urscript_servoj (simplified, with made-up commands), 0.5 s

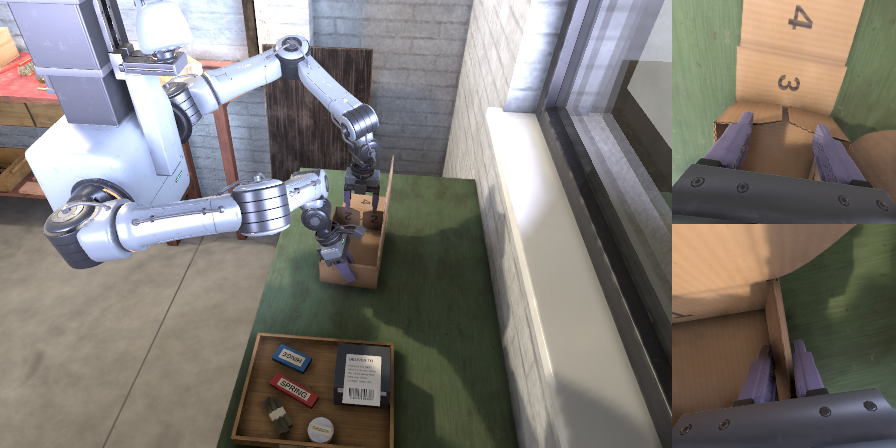R joints 101 -4 -120 89 -67 -14 7, 524 27 44, 44 -9 -89, -6 -100 8, 24. L joints 106 38 -119 93 -70 12 49, 532 261 84, 0 -1 -100, 100 -8 0, 70. Torso joints 558. Base. Camera 586 -842 1000, -9 74 -67, 99 11 0
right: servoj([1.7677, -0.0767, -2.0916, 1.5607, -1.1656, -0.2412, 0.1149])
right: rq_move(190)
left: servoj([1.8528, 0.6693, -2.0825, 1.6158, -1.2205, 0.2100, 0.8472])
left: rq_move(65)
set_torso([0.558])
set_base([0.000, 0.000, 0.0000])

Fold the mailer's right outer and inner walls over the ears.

right: servoj([1.7217, -0.1127, -2.1347, 1.5163, -1.1765, -0.2506, 0.1135])
right: rq_move(212)
left: servoj([1.8401, 0.6695, -2.0875, 1.6234, -1.2137, 0.2012, 0.8551])
left: rq_move(64)
set_torso([0.555])
set_base([0.000, 0.000, -0.0002])
